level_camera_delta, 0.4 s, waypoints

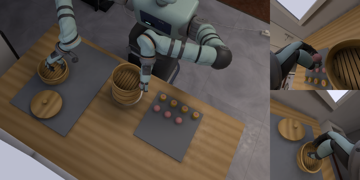R -301 968 582, 2 100 0, -96 2 -27, 28, tips 13 19 105, 18 60 105, 3 60 105. L 96 898 471, 1 100 0, -4 0 100, 23, tips 13 -22 104, 18 -57 105, 3 -58 104. Base. Camera 1916, 6 89 44, 100 -7 0

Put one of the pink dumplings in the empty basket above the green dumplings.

R415539524500501501501t500500500i500499500m499500501 L415501541500479501485t501493498i500506498m500501500 B500500500
